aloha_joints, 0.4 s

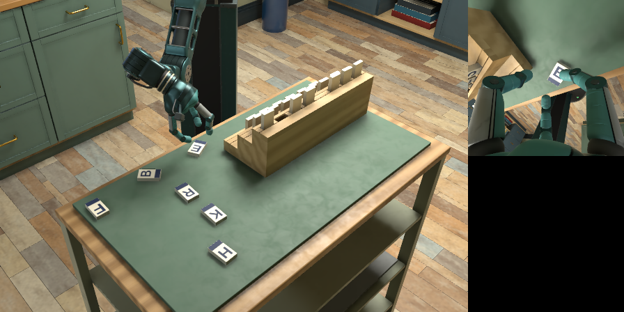R joints 13 37 94 65 -110 140, 536 39 945, -7 35 -93, -40 -87 -30, 54, tips 0 -35 153, 30 17 153, -31 18 153. Torso joints 610. Base. Camera 1662 196 1776, -77 -4 -63, -5 100 0
[0.229, 0.652, 1.632, 1.131, -1.912, 2.447, 0.36, 0.000, -0.035, 0.153, 0.030, 0.017, 0.153, -0.031, 0.018, 0.153, 0.610, 0.000, 0.000, 0.000]

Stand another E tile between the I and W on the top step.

[0.170, 0.877, 1.175, 0.929, -1.969, 2.665, 0.34, 0.000, -0.033, 0.153, 0.029, 0.017, 0.153, -0.029, 0.016, 0.152, 0.610, 0.000, 0.000, 0.000]
